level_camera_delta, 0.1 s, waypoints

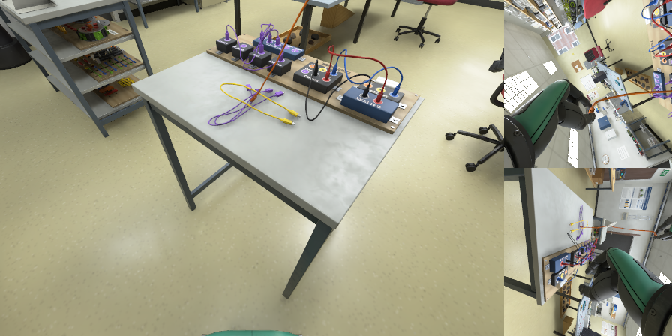R 419 177 356, 14 64 76, -98 1 18, 13, tips 15 27 124, 15 67 125, 6 43 74, -10 40 66, -21 39 59. L 130 -42 470, -36 25 90, -93 0 -37, 0, tips 14 -36 124, 16 -57 126, 6 -45 64, -10 -43 57, -22 -42 51. Base. Head 0 40. Camera 400, 0 77 64, 100 0 0

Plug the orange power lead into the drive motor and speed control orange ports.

R500500501499500500501t500499500i500500500m500500499r500500499l500500500 L500500499500499500499t502489496i502511496m500500500r500500500l501501501 B500500500 E501500
